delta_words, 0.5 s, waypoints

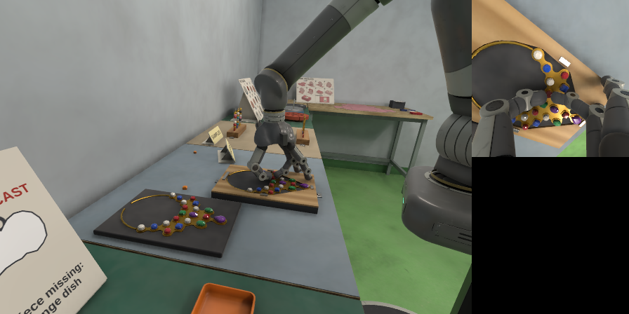R 128 307 711, 9 100 3, 94 -10 33, 6, tips 0 -18 158, 30 101 173, 0 11 160, -30 101 173. Base. Camera 1134, 2 33 94, 100 -5 0

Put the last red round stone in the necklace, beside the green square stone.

R right 1 up 2 tipleft 1 open 5t500496500i500499500m500503500r500499500 B500500500
